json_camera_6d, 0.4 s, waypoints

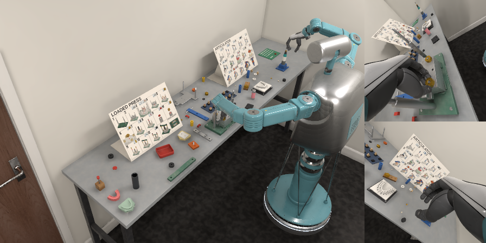R 743 -486 2267, 0 76 65, -75 -43 51, 29, tips 15 25 124, 23 69 125, 7 69 125. L 248 -24 2045, 0 76 65, -30 62 -73, 10, tips 10 -35 123, 24 -63 126, 6 -57 124. Base. Camera 1388, 0 -76 -64
{"right": {"position": [0.743, -0.486, 2.267], "rotation": [-0.661, 0.485, -0.573, -0.751, -0.425, 0.505], "gripper": 0.029, "thumb": [0.015, 0.025, 0.124], "index": [0.023, 0.069, 0.125], "middle": [0.007, 0.069, 0.125]}, "left": {"position": [0.248, -0.024, 2.045], "rotation": [0.953, 0.198, -0.230, -0.304, 0.616, -0.727], "gripper": 0.010, "thumb": [0.010, -0.035, 0.123], "index": [0.024, -0.063, 0.126], "middle": [0.006, -0.057, 0.124]}, "base": [0.000, 0.000, 0.000]}

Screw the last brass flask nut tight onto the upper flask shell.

{"right": {"position": [0.744, -0.486, 2.267], "rotation": [-0.661, 0.485, -0.573, -0.751, -0.425, 0.505], "gripper": 0.029, "thumb": [0.015, 0.025, 0.124], "index": [0.023, 0.069, 0.125], "middle": [0.007, 0.069, 0.125]}, "left": {"position": [0.248, -0.024, 2.045], "rotation": [0.953, 0.197, -0.229, -0.302, 0.616, -0.727], "gripper": 0.017, "thumb": [0.011, -0.032, 0.123], "index": [0.023, -0.066, 0.126], "middle": [0.006, -0.060, 0.124]}, "base": [0.000, 0.000, 0.000]}
